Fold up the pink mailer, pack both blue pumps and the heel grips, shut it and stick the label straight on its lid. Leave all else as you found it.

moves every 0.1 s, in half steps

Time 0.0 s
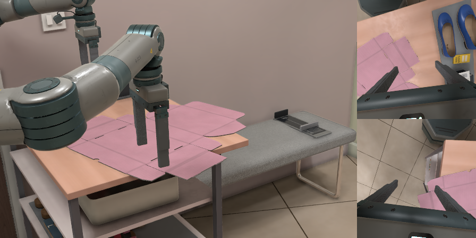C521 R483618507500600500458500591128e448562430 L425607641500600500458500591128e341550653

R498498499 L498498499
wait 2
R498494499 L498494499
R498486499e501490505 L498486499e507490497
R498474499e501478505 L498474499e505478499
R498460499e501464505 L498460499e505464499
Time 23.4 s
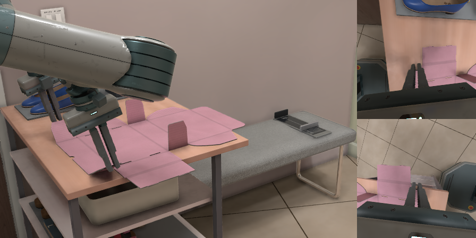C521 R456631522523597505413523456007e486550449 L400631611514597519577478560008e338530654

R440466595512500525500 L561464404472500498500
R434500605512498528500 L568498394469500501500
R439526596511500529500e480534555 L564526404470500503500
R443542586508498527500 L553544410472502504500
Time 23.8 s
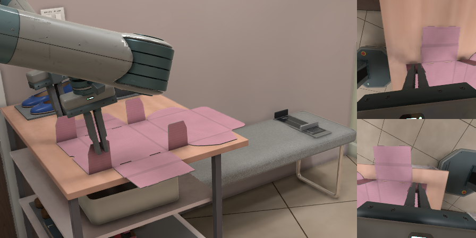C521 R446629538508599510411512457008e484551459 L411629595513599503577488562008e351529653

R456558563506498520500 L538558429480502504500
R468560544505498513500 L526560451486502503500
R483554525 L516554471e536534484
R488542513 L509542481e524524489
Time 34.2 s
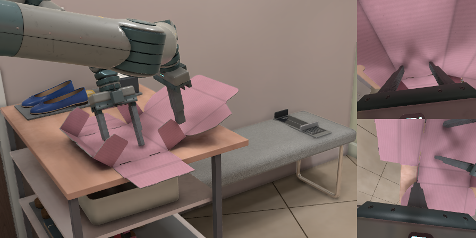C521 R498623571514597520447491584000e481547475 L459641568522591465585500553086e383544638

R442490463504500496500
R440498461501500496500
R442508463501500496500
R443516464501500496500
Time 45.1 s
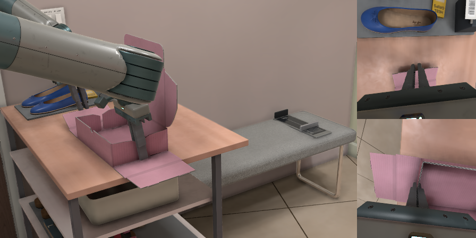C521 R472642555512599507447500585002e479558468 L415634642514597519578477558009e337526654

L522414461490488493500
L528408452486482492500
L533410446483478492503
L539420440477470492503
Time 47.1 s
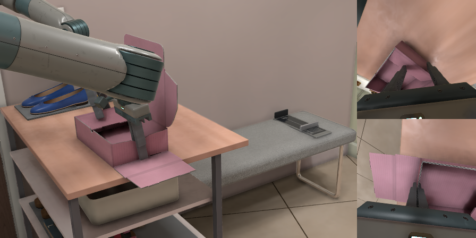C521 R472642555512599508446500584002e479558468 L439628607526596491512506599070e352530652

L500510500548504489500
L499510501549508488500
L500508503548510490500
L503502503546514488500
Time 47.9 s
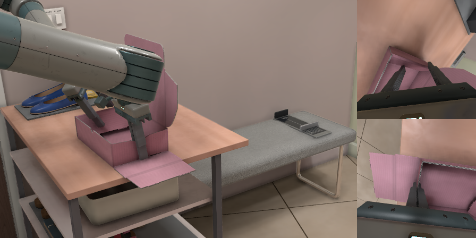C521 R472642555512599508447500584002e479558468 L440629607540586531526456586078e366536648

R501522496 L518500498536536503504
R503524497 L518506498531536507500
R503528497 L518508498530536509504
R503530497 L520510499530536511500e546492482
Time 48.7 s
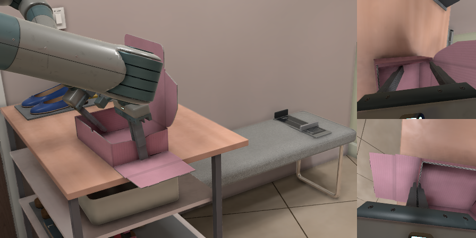C521 R472642555512599508446500584002e479558469 L446630608547578540557438554090e377534644

R505534494 L480500536
R507534493 L475498542
R508534488 L472502548504498504503e453502519
R512534484 L470502551e455506516
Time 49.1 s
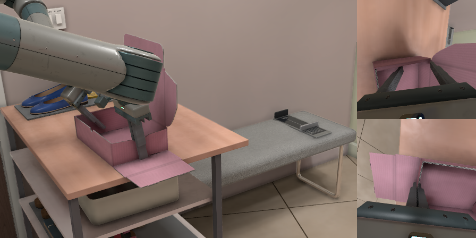C521 R471642556512599508446500584002e479558469 L445629610550579537557439555093e371533646

R512536481 L467502551e457508515
R512536478 L471502547
hold
L482508532
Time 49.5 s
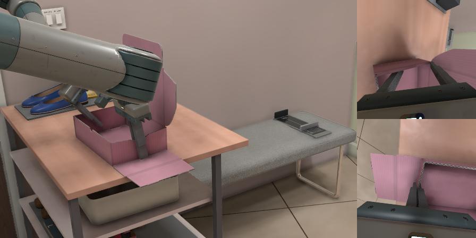C521 R471642556512599508446499584003e479558469 L442628614549579537556439556093e365534648

hold
hold
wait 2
L487516523
L488524522
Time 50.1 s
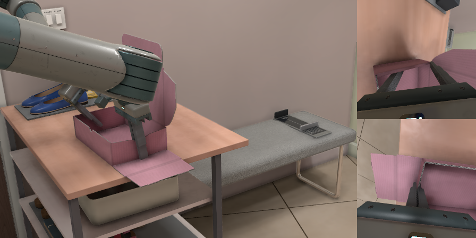C521 R472642556512599508446499584002e479558469 L442628614549579537556439555093e365534648

L488536522
L488548519510498507500
L488550519
L487546518
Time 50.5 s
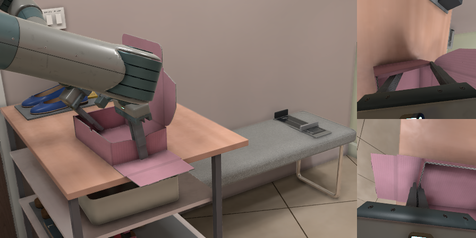C521 R472642556512599508446499584003e479558469 L442632614549578539556438555093e366537647

L488538516
hold
L487534518503498511500
L485534516502498513497
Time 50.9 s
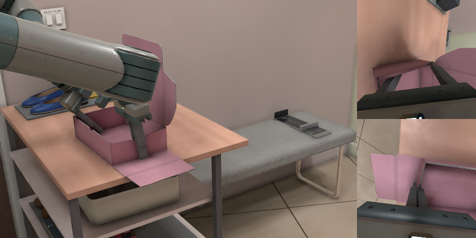C521 R472642556512599508446499584003e478558469 L442633614551576541554435553095e367539647

hold
hold
hold
L486532515499498513507
hold
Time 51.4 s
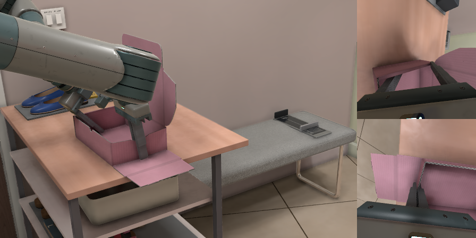C521 R472642556512599508446499584003e478558469 L442633614551575542554435553095e368540647

hold
R507526487497500500510 L486530509499500513510
R502516491497498500517 L487526502
R500508497 L486520495
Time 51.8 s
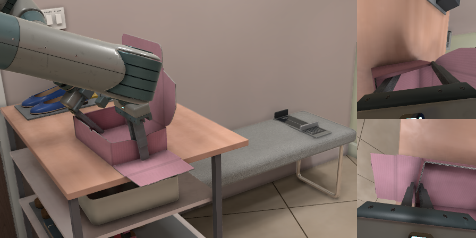C521 R472642556511599508446499584018e479558469 L443633614549577542555436553102e368539647

R499498499499498499503 L487516491500500508495
R496484499 L488514489
R494468497500498497504 Le517498494
R490436493e515462498
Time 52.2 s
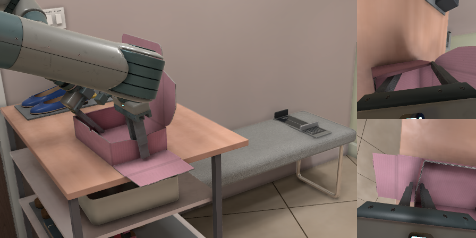C521 R471640556512599507445500584025e479557469 L443633614548576543556435552098e369539646

R490412488500498500500
R499406480499488501500
R507420474496474502495
R516446471493462502500
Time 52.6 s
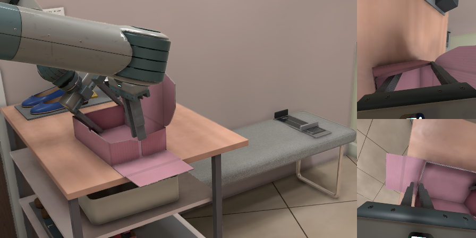C521 R471625553511599507438501578020e483549467 L442633613548576543556435552097e370539646

R523468469492456503500
R523482469492454503497
R526488469492454503495
R524492468492454503500
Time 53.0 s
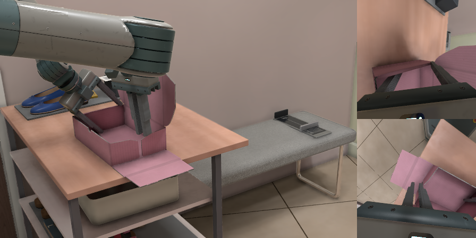C521 R475621548508600505419503559015e485544462 L442633613548576543556435552097e370539646

R524494468493454502500e509478481
R525504466493454502500
R524512465493452502500
R524520465493452502500
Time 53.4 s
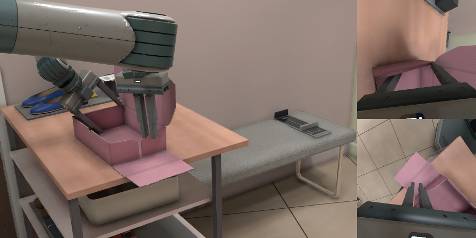C521 R479622543505600503406504534015e487541458 L442633613548576543556435552097e370539646

R523524464493452502497
R524526462494454500500
R523526464494454500500
R524524462494454500500
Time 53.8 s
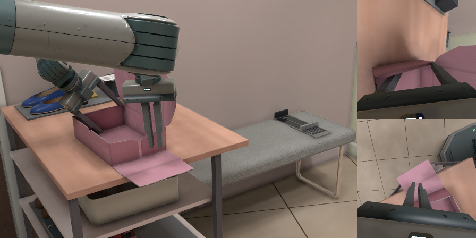C521 R483626536504600501400504507012e488541454 L442633613548576543556435552097e370539646

R523526464493452502500
R524526462493452502500
R524526462493454502500e502500480
R524524462496454502500e503496481
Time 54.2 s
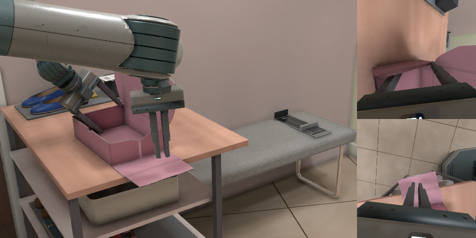C521 R488631530504600498402503479012e488541450 L442633613548576543556435552097e370539646

R523524464496454502503
R524524465494452500500
R525524464494454500496
R524522465494456500500
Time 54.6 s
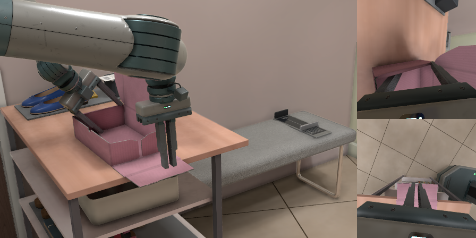C521 R492635524504600496412501453011e488541447 L442633613548576543556435552097e370539646

R521520468494460500500
R515516475496468502500
R511512483497478500500
hold
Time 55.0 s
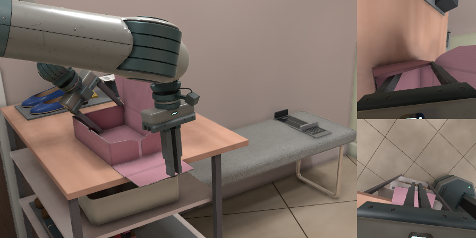C521 R494638520504600494422500438011e488541444 L442633613548576543556435552097e370539646

hold
R499500499500498500500
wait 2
R500500500
R499502501
R497510503
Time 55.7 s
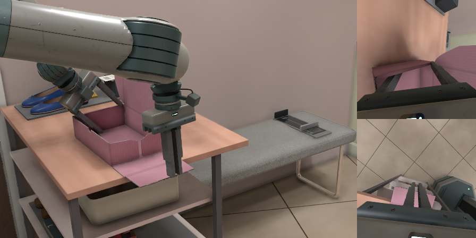C521 R495638520504600494423500437011e488541444 L442633613548576543556435552097e370539646

R492518506
R489526509
R488526510
R488518513
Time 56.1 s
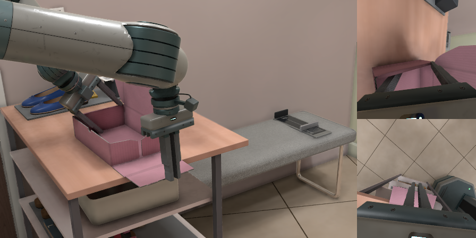C521 R493642521504600494423499437011e488544446 L442633613548576543556435552097e370539646

R488508513500500500500
R489502512
R492496509504500496500
R496492507511500485500
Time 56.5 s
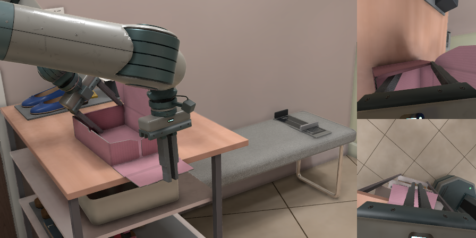C521 R492643523505600494422500437011e487545448 L442633613548576543556435552097e370539646

R495484506517502475500e504490472
R495478506521504471500
R493474507522514476500
R490476507518526487500
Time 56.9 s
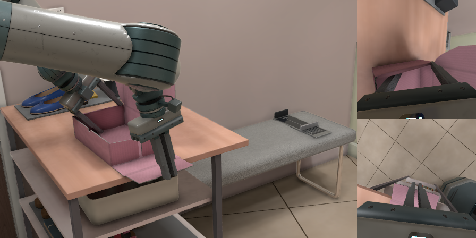C521 R492640523520598503422518440011e488544442 L442633613548576543556435552098e370539646

R489468509514532497500
R486452515508524500500
R484434523509516502500
R479418532507512504500
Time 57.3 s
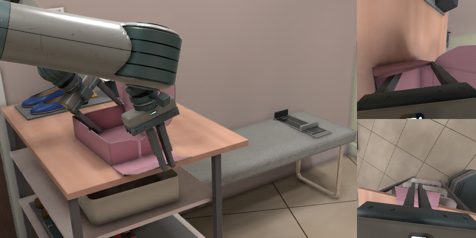C521 R490634524523597506414523454011e488542441 L442633613548576544556435551098e370539646

R473410541510516509500e508458515
R469406548513522512500
R464412557516528515500
R460426561518532519500
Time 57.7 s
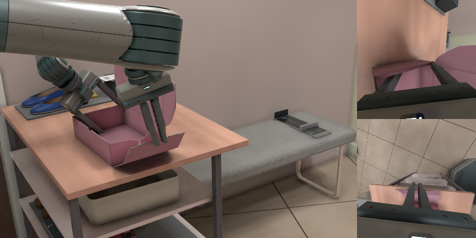C521 R486619531518598509408520465011e489536443 L442633613548576543556435552098e370539646

R458446567519534520504
R458466570519536523500
R459486571518538525507
R459498571518538525500
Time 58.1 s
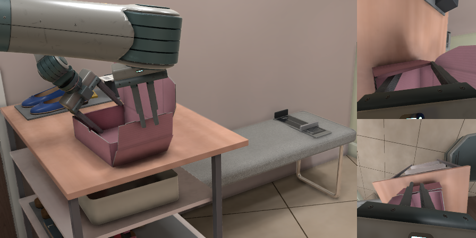C521 R479612542508598517401510487022e489537448 L442633613548576543556435552098e370539646

R460510570517538526509
R460520567515536525500e487540532
R466528561514536526513
R472540548514536526500
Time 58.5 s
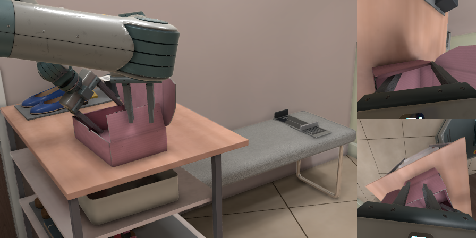C521 R472614554498597525400496509044e487543453 L442633613548576543556435552098e370539646

R482548532512536528515
R492558517512536528500
R495556509508528518519
R496552510500518500500
